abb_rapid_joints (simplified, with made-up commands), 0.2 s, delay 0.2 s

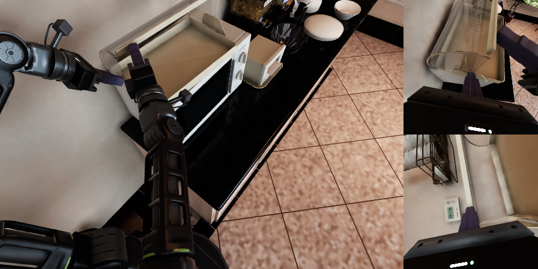R joints -78 43 -32 77 143 19 -45, 474 422 1358, 48 87 8, 4 7 -100, 0. L joints -25 -27 -31 88 -22 74 -21, 411 460 1272, 62 -4 -78, -6 -100 0, 0. Torso joints 539. Camera 244 -8 1725, 35 32 -88, 64 -77 -3
T_ROB_R: MoveAbsJ [-78.0,42.8,-32.1,77.1,143.0,18.9,-45.0], v10, fine, tool0;
T_ROB_R: g_MoveTo 0.0;
T_ROB_L: MoveAbsJ [-25.2,-26.7,-31.0,87.8,-22.4,74.1,-20.7], v10, fine, tool0;
T_ROB_L: g_MoveTo 0.0;
Set_torso [538.6];

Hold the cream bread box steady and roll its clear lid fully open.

T_ROB_R: MoveAbsJ [-77.9,44.7,-32.5,74.9,144.4,19.0,-45.2], v50, fine, tool0;
T_ROB_R: g_MoveTo 0.9;
T_ROB_L: MoveAbsJ [-25.3,-25.9,-31.9,88.3,-22.4,74.0,-20.8], v30, fine, tool0;
T_ROB_L: g_MoveTo 0.9;
